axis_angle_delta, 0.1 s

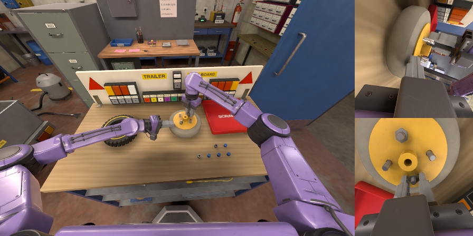R 607 -80 74, 1 0 -100, 67 74 0, 22. L 538 27 67, 37 -85 -36, 14 -33 93, 0. Base. Head -1 48. Camera 127 -1 568, 67 -1 -74, -1 -100 0

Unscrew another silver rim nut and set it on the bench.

right position: -0.3 -0.2 0.0; rotation: 0.00 0.00 -1.00 35.5
left position: 0.1 0.0 -0.6; rotation: 0.89 0.46 0.05 0.8
base: 0.0 0.0 0.0
